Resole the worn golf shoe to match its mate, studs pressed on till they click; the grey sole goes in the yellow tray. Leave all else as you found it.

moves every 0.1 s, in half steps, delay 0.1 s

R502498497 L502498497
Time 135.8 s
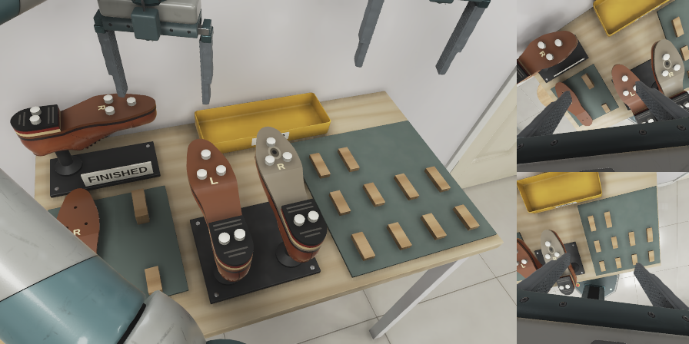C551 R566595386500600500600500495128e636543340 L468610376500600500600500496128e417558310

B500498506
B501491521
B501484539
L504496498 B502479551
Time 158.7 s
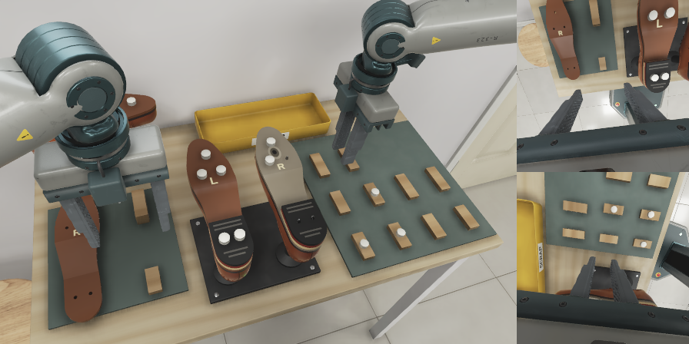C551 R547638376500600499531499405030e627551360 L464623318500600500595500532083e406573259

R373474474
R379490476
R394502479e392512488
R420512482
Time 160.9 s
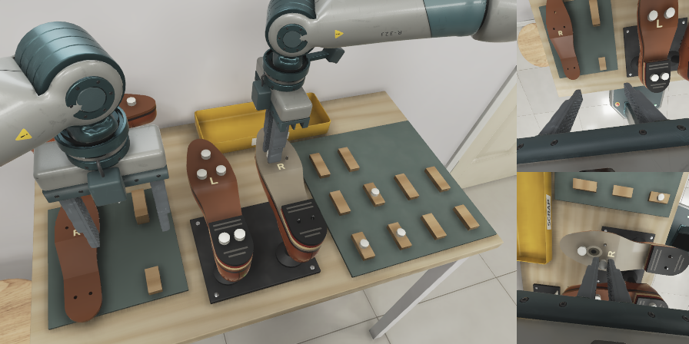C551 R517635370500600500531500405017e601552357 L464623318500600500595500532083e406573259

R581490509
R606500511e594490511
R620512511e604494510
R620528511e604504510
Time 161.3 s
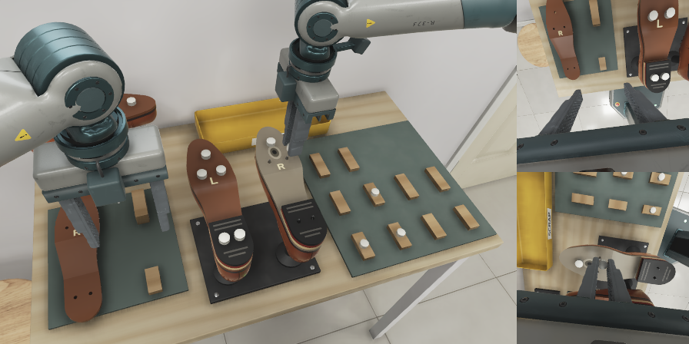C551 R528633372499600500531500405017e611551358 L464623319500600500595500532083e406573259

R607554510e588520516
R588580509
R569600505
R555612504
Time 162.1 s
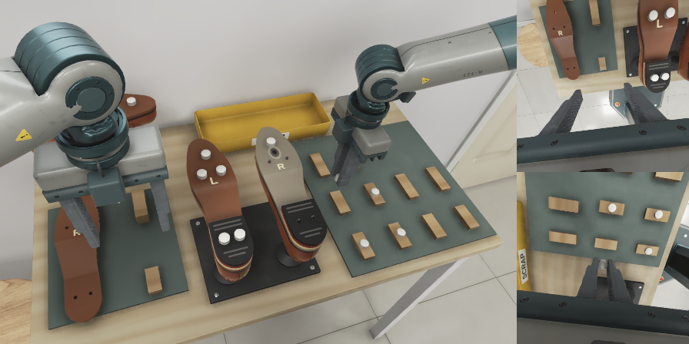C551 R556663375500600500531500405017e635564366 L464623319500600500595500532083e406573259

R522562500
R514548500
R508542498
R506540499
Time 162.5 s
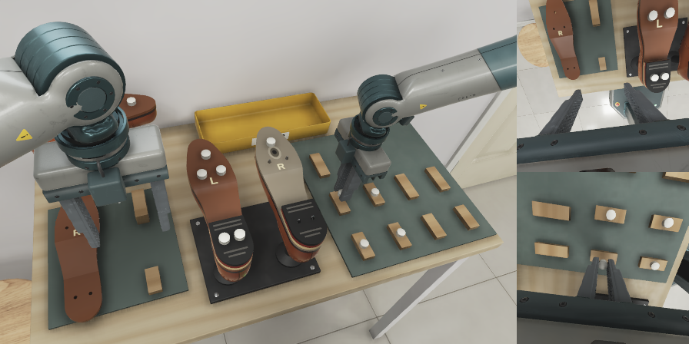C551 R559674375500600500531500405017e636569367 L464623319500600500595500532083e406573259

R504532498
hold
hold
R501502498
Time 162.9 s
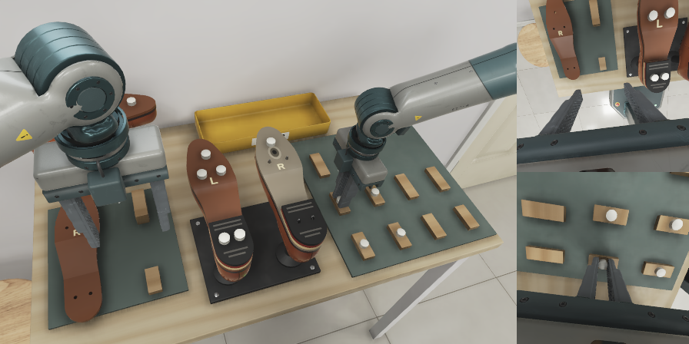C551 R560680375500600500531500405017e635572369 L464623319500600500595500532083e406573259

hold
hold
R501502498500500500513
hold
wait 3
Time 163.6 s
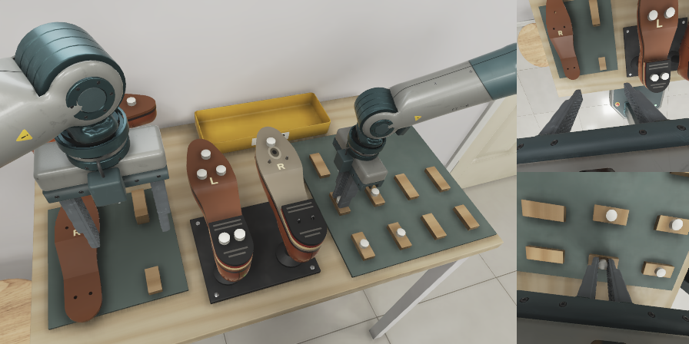C551 R560680376500600500531500405017e635572369 L464623318500600500595500532083e406573259

hold
R501482498
R499456497
R490422500
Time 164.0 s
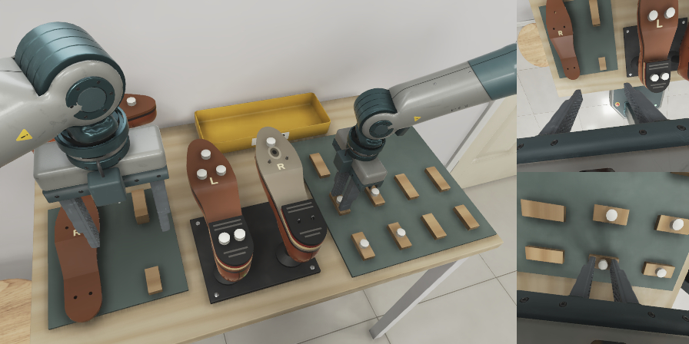C551 R560679376500600500531500405030e635571368 L464623319500600500595500532083e406573259

R477398502e492444480
R463382504
R455376506
R451374505
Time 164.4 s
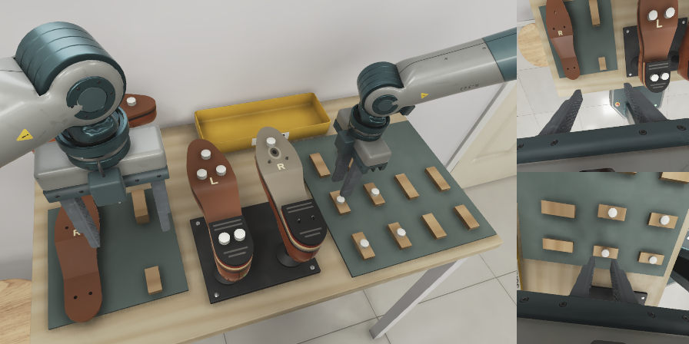C551 R556664376500600500531500405030e635564365 L464623318500600500595500532083e406573259

R449376507
R437386508e444456479
R418402510
R399430514
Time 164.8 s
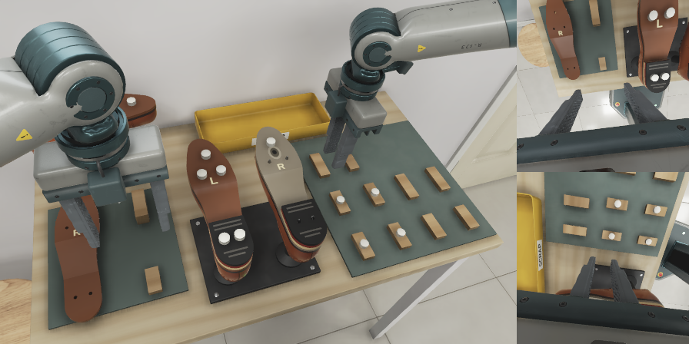C551 R545641378500600500531500405030e625553361 L464623319500600500595500532083e406573259

R383460515
R385486516
R399500514
R426512510
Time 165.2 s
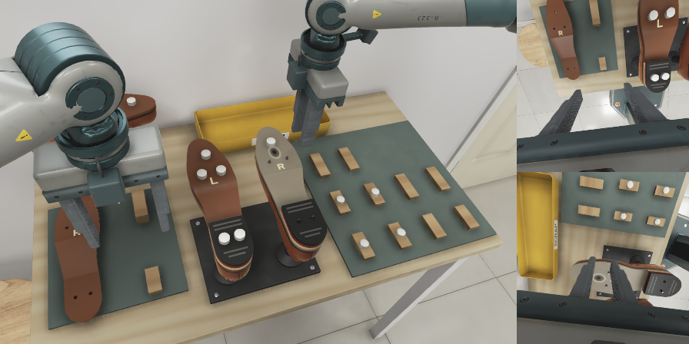C551 R528634380500600499531499405030e610554360 L464623318500600500595500532083e406573259

R452522506
R474530502e466520501
R490536500
R497532501
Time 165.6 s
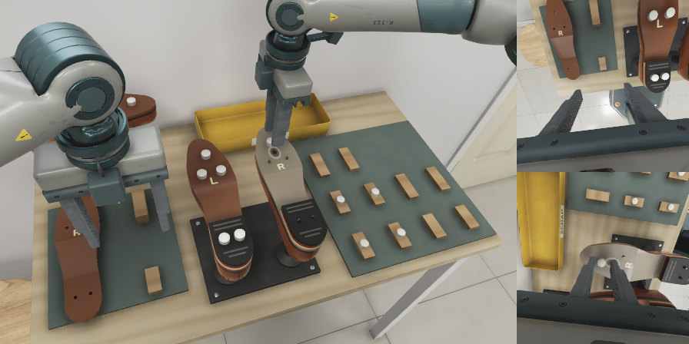C551 R517637382500600499531499405030e599559360 L464623319500600500595500532083e406573259

R501520498
hold
hold
hold
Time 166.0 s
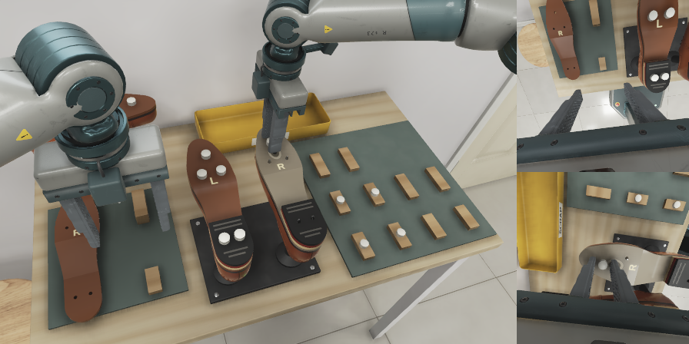C551 R516642382500600500531500405030e598560360 L464623319500600500595500532083e406573259

R503498499502500501470
hold
hold
R504498498500500500500
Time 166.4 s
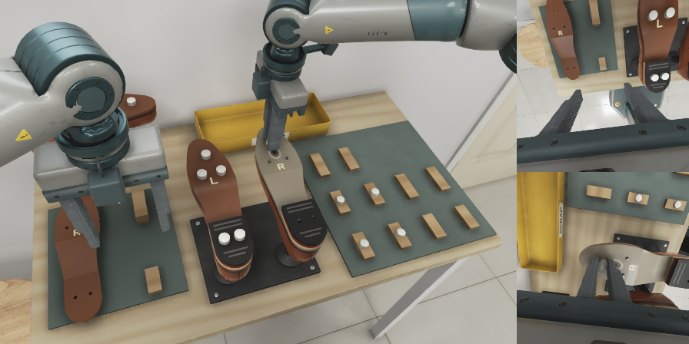C551 R516642382500600500531500405017e598560360 L464623318500600500595500532083e406573259

R503494499
R504478498
R504460498
R509444501
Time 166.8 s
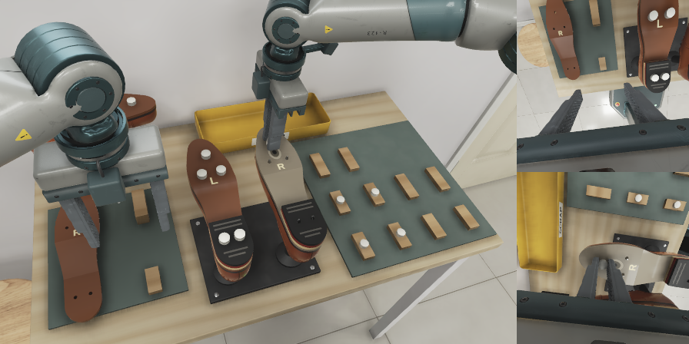C551 R516641382500600500531500405017e598560360 L464623319500600500595500532083e406573259

R518450505
R543468522
R568486539
R594506554
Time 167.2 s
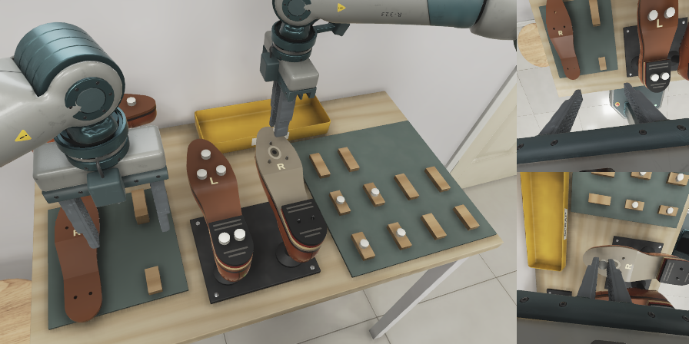C551 R522633386500600500531500405017e604556360 L464623318500600500595500532083e406573259

R605522559e579514522
R600550556e571528524
R585578546e557542526
R566604535e543556529
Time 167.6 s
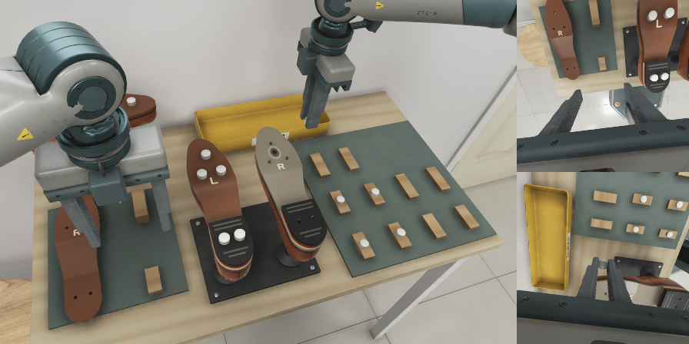C551 R537638394499600500531500405017e615558363 L464623319500600500595500532083e406573259

R553616529e531562529
R546622524e525566527
R541620521
R534604518
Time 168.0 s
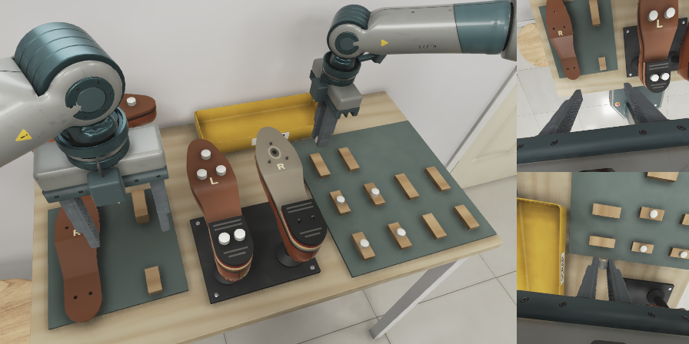C551 R547661400500600500531500405017e623571369 L464623319500600500595500532083e406573259

R527586513
R519564508
R512552503
R506542502
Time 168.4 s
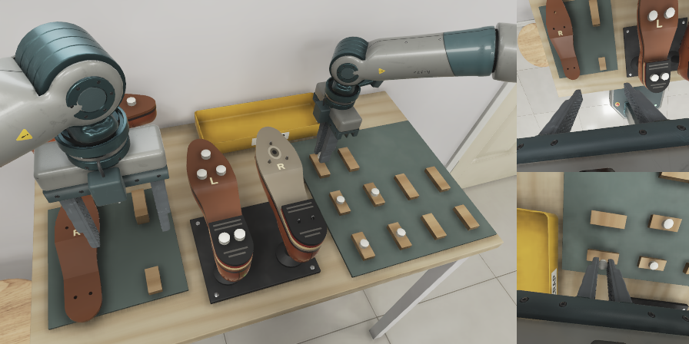C551 R550674402500600500531500405017e625577371 L464623319500600500595500532083e406573259

R504538501
R503526499
hold
hold
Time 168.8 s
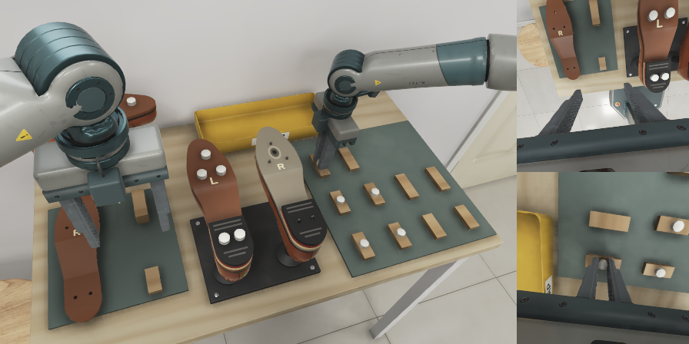C551 R551680403500600500531500405017e625582372 L464623319500600500595500532083e406573259

R502502497500498500513
hold
R502502497500500500500
R501500498
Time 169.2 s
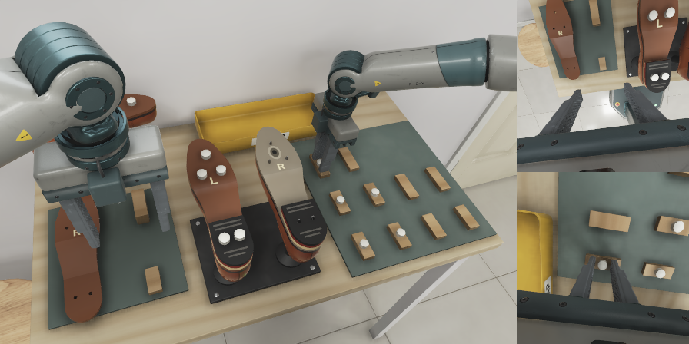C551 R551680403500600500532500405030e625582372 L464623319500600500595500532083e406573259

R501494498
R501472496
R499444494500498500540
R497426486500488500540e502458489
R497422479500474500517e503456488
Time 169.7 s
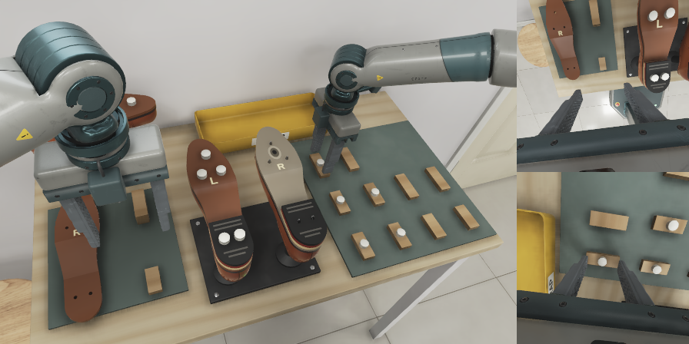C551 R551675402500600500532500405070e625580371 L464623319500600500595500532083e406573259

R494420469500464500500
R492416466500458500500
R490414462500454500500
R491414460500454500500
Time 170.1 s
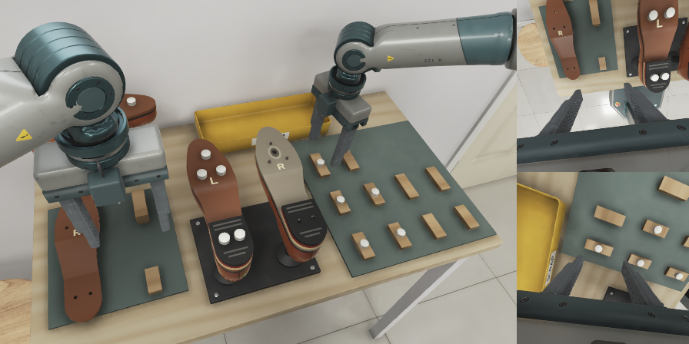C551 R549661398500600500552500414077e626572369 L464623319500600500595500532083e406573259

R489414459500454500500
R490414457500454500500
R490418454500454500500e496462485
R489424452498454499500e496464485
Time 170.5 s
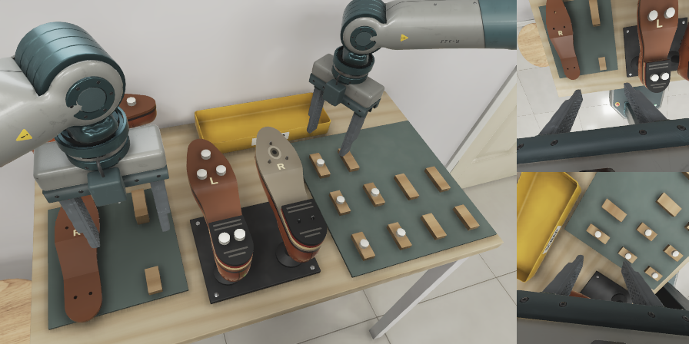C551 R547644390500600501576501435077e628563365 L464623319500600500595500532083e406573259

R485436447498454499500e492470487
R484450438498454499500e490478490
R479466431500454500500e488484492
R478478422500454500500e486488493
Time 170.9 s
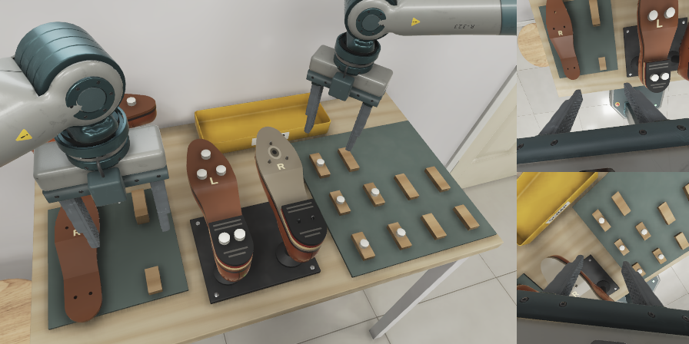C551 R544635380500600500591500458077e627558363 L464623319500600500595500532083e406573259

R477488417500454500500
R475494413500454500500
R474498410500454500500
R473500407499454502500
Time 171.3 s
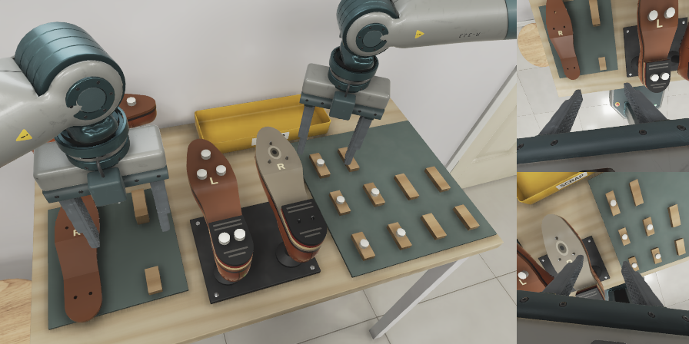C551 R539634365500600501599500485077e624556362 L464623318500600500595500532083e406573259

R473502407497454501500e465498498
R474502410498454499500
R475500413500454500500
R477502417500456500500
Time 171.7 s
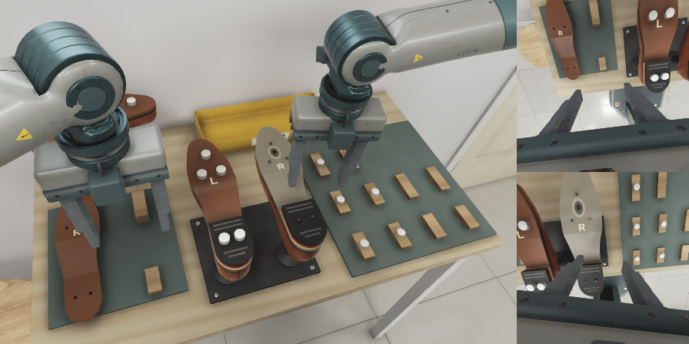C551 R534634350500600501599500513077e618555361 L464623319500600500595500532083e406573259

R481508432499464502500
R487518448497474501500
R492534468
R498546482500494500500e482522509
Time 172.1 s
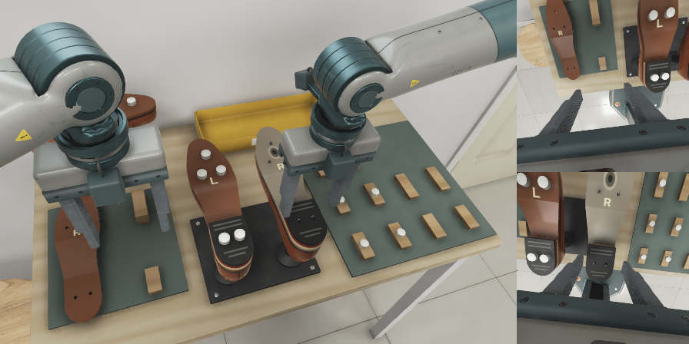C551 R531637340500600500595500531077e612557362 L464623318500600500595500532083e406573259

R501554491e486524510
R501550496e489524509
R502534497e493520507
Re497512505
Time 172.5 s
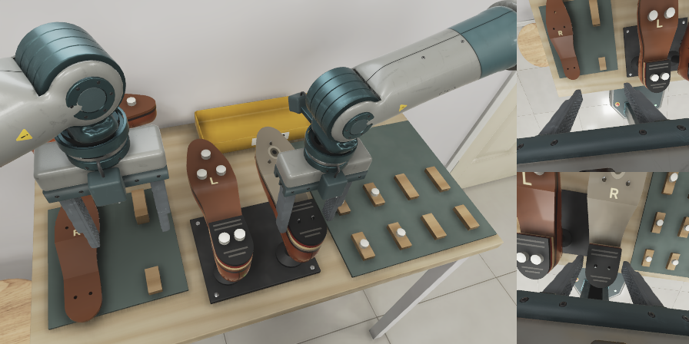C551 R531645339500600500595500532077e611560363 L464623318500600500595500532083e406573259

hold
R503500499
hold
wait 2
R503498499500500500460
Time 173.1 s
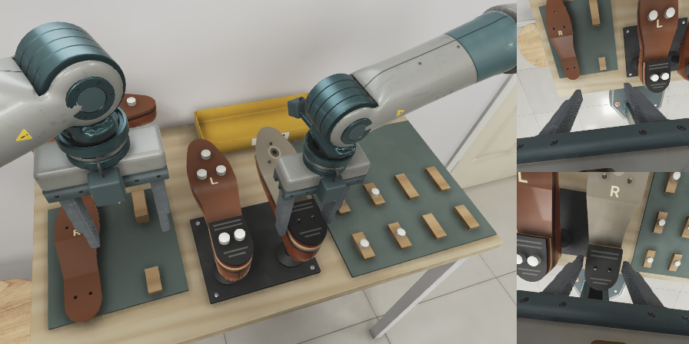C551 R531647339500600500595500532077e610561363 L464623319500600500595500532083e406573259

R501498498500500500460
R501498498500500500460
R502498497500500500490
R504488498500500500490
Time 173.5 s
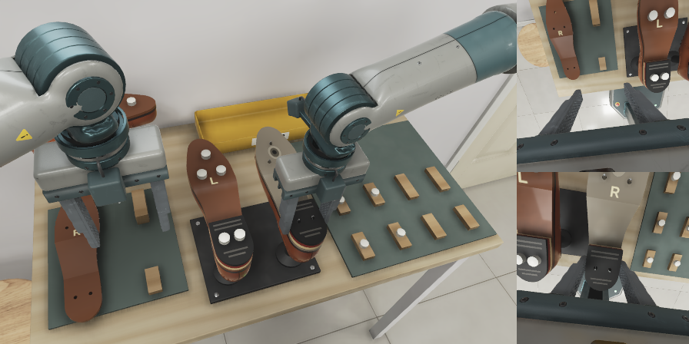C551 R531647339500600500595500532062e610561363 L464623319500600500595500532083e406573259

R504474498500500500490
R503458499
R501452498
R502450497
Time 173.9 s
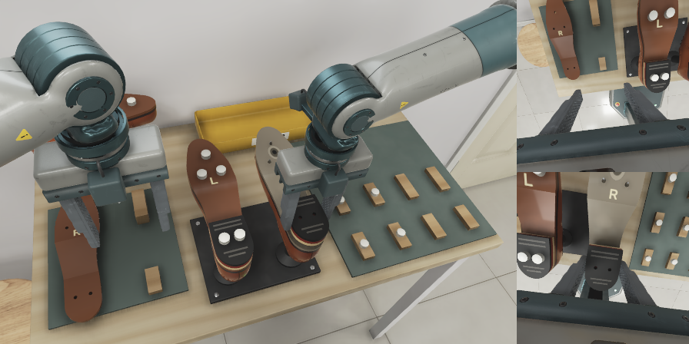C551 R531641339500600500595500531062e611558362 L464623319500600500595500532083e406573259

R502452497e505476489
R501462498e504480491
R503478499
hold
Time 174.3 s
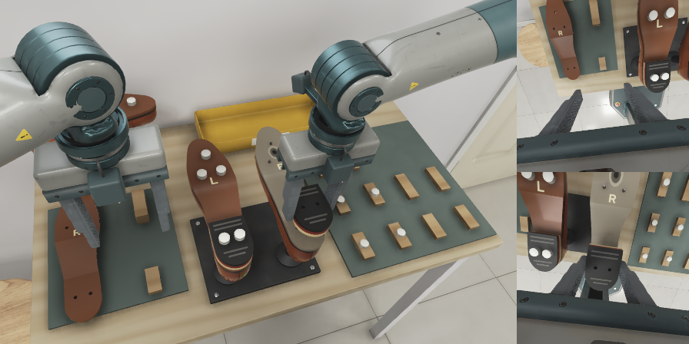C551 R531635339500600500595500531062e612555361 L464623318500600500595500532083e406573259

R503496499
hold
hold
R529498507 L530504506
R558498518 L559510516
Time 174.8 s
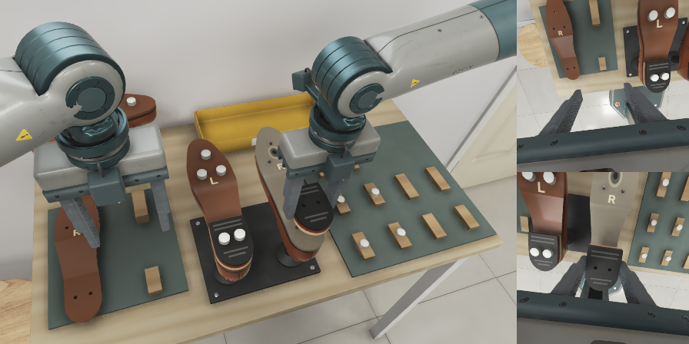C551 R531634339500600500595500531062e612555361 L464623319500600500595500532083e406573259

R592498531 L593516527e537432573
R614498538 L615518534499500502494e551418592
R625498541e626514503 L626522535e564416606
R627498540e630516496 L630524537e575422614
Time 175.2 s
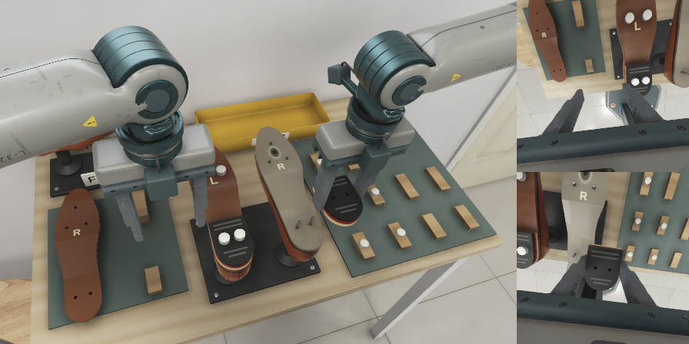C551 R546634345499600500595501532062e626556362 L479626324499600499595501532077e411562270

R626498542e632520490 L630524537e584430615
R626498542e632524483 L630524537e592438618
R628500543e631528478 L631524538e600446616
R628500543e628530471 L631524538e607456613
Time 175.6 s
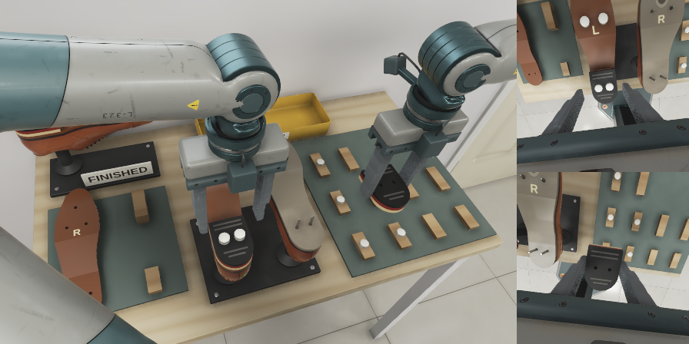C551 R571635353499600500595501532062e656560360 L504631331499600499595501532077e430546295

R626498542e624534466 L630524537e610464608
R618498539e613534461 L623522535e610474598
R600498531e591528465 L602518531e593484580
R575498524e567522473 L576514523e570492557
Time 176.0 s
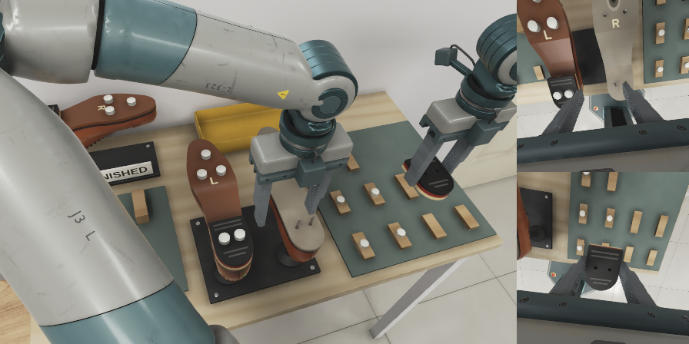C551 R592635361499600500595501532062e676566353 L525636337499600499595502532077e450540313

R543498512 L544508513
R517498504
hold
hold
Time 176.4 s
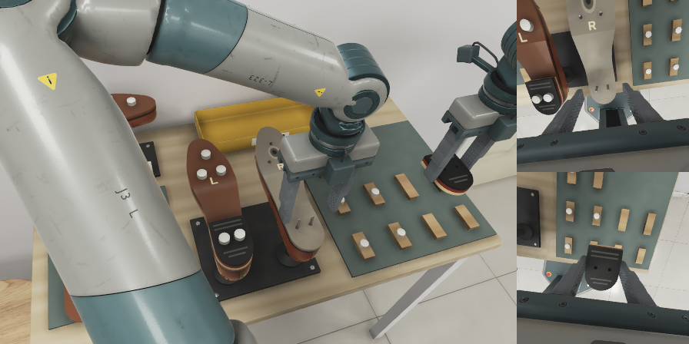C551 R597635363500600500595500532062e681567351 L531637339499600499595501532077e455540317

hold
hold
R498498499
L497498498
hold
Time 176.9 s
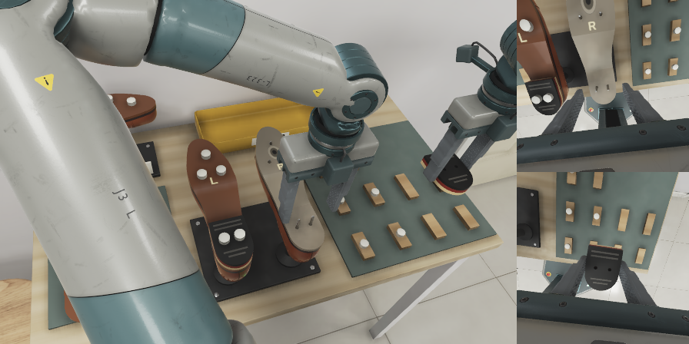C551 R597635363500600500595500532062e681567351 L531637339500600500595500532077e455540317

hold
hold
hold
L499514497
L499530497
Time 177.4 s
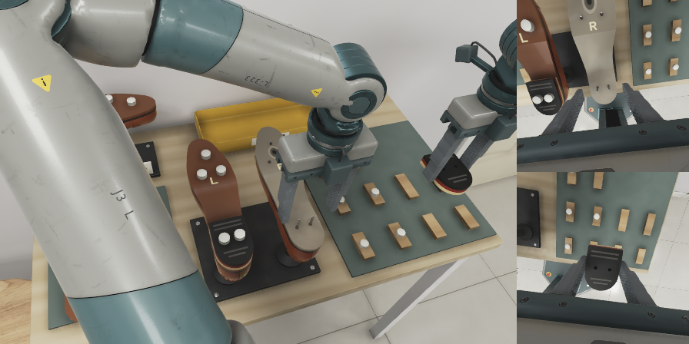C551 R597635363500600500595500532062e681567351 L531637339500600500595500532077e455540317

L499542497
L498544499
L499542497
L499536497e506514516
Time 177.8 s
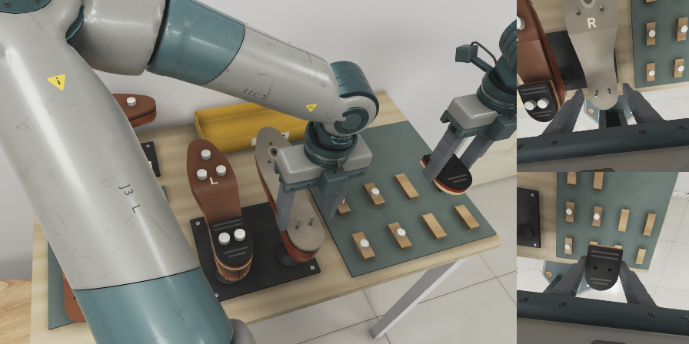C551 R597635363500600500595500532062e681567351 L531645339500600499595500532077e455544320

L499524497
hold
hold
hold
